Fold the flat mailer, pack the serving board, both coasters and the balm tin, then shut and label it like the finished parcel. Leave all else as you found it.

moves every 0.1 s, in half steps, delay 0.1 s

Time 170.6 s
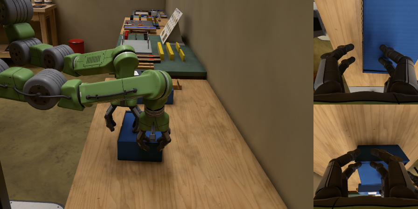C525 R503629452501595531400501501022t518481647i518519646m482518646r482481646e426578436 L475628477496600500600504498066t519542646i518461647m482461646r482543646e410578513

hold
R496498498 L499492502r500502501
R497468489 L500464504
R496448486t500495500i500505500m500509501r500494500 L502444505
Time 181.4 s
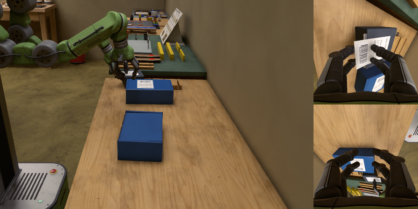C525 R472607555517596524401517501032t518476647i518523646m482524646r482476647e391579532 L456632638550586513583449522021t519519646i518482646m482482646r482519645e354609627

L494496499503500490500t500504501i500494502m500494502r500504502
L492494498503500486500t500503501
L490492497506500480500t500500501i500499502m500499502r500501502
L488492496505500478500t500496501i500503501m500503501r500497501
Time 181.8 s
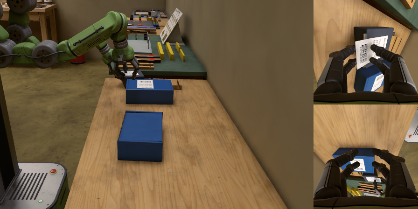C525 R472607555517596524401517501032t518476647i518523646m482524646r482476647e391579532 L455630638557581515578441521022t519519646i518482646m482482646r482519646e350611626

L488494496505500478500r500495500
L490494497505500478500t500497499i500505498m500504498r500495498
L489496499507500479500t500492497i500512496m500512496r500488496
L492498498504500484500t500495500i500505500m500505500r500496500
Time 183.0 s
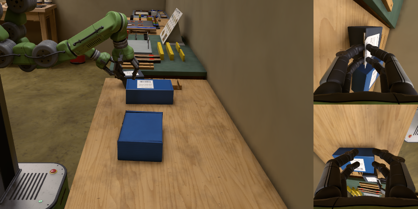C525 R472607555517596524401517501032t518476647i518523646m482524646r482476647e391579532 L452629637578559521557419515000t519507647i518493647m482494647r482507647e330617626

Lt500482490i500525485m500524485r500476486
Lm500523486
hold
L496496498
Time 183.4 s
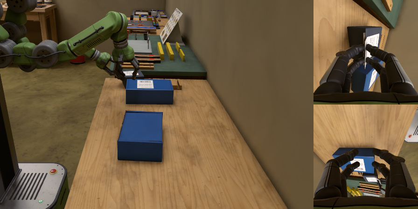C525 R472607555517596524401517501032t518476647i518523646m482524646r482476647e391579532 L452629638578559521557419515000t519505646i518495646m482495646r482506646e330617626

L498478499
L502458501
L504446502
L506440501
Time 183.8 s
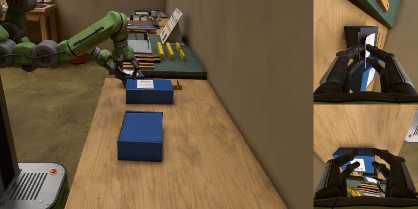C525 R472607555517596524401517501032t518476647i518523646m482524646r482476647e391579532 L452626638578559521557419515000t519505646i518495646m482495646r482506646e331616626

L509434500
L509434500
L505450496
L500468491500502500500
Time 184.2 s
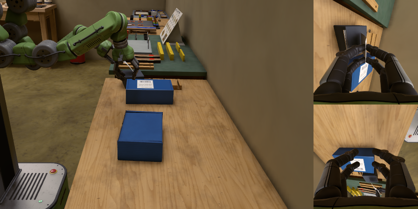C525 R472607555517596524401517501032t518476647i518523646m482524646r482476647e391579532 L454611638578559521557419515000t519505646i518495646m482495646r482506646e338614626

L498482487
L495488479498504499500
R496498500 L487490448498508499500
R494498499 L480490414498514499500
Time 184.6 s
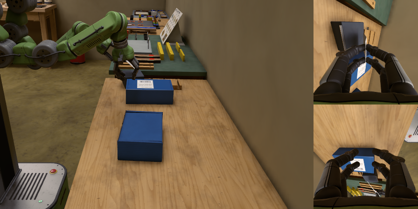C525 R472607555517596524401517501032t518476647i518523646m482524646r482476647e391579532 L454608635578559520557419515000t519505646i518495646m482495646r482506646e340613625

R495498497 L476492396498516499500
R495498497 L477496392498516499500
R495498497 L479498391498516499500
R494498499 L482500390500516500500
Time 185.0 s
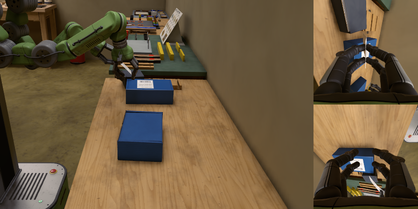C525 R471606554517596524402517501032t518476647i518523646m482524646r482476647e391579532 L450606612581558510558419509000t519505646i518495646m482495646r482506646e338613624

R494498499 L486502390500516500500
R494500499 L491502391500516500500
R495500497 L494496390502514501500
R496498498500502500500 L497494396502512501500
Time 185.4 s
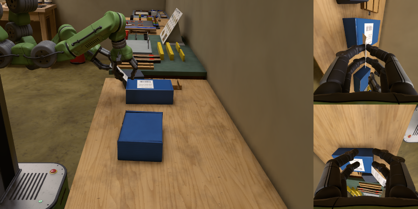C525 R470606554517596524402517502032t518476647i518523646m482524646r482476647e390579532 L448607592581558503558419503000t519505646i518495646m482495646r482506646e340612621

R496498498 L498494433500510500500
hold
hold
L497498505500500500500
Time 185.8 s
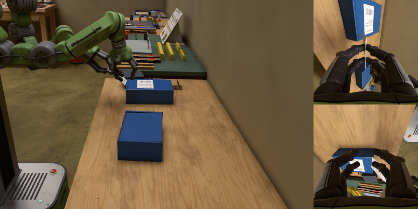C525 R470606553517596524402517502032t518476647i518523646m482524646r482476647e390579532 L448606577581559498559419499000t519505646i518495646m482495646r482506646e344611616

hold
hold
hold
hold
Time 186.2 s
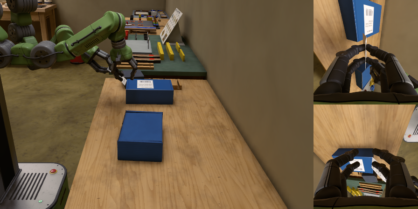C525 R470606554517596524402517502032t518476647i518523646m482524646r482476647e390579532 L448606577581559498559419499000t519505646i518495646m482495646r482506646e344611616

R498498504 L499498502
L502500505
hold
hold
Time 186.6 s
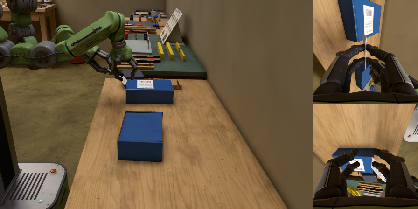C525 R470606554517596524402517502032t518476647i518523646m482524646r482476647e390579532 L448606578581559498559419499000t519505646i518495646m482495646r482506646e345611616

hold
R497498501 B500499500
B502494500
B505486500
B508477500
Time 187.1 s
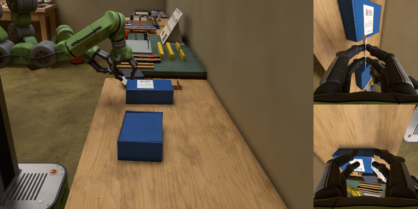C525 R470606553517596524402517502032t518476647i518523646m482524646r482476647e390579531 L448606577581559498559419499000t519505646i518495646m482495646r482506646e345611616

L502500492 B511468500
B514460500
B516453500
B518447500
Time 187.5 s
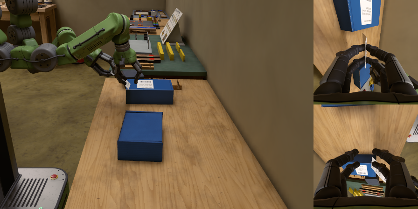C525 R476606539517596524402517502032t518476647i518523646m482524646r482476647e395579519 L455606563581559498559419499000t519505646i518495646m482495646r482506646e350611603

B519441501
B521438501
B522435500
B523434500
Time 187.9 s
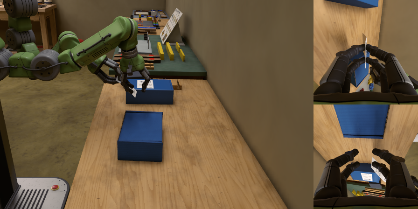C525 R486606515517596524402517502032t518476647i518523646m482524646r482476647e405579496 L464606539581559499559419499000t519505646i518495646m482495646r482506646e359611580

B522434500
B522436501
B521438500
B520441500
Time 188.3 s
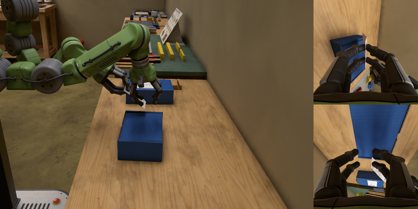C525 R497606488517596524401517502032t518476647i518523646m482524646r482476647e416579469 L475606512581559499559419499000t519505646i518495646m482495646r482506646e370611553

B518446500
B516452500
B514459500
B512466500
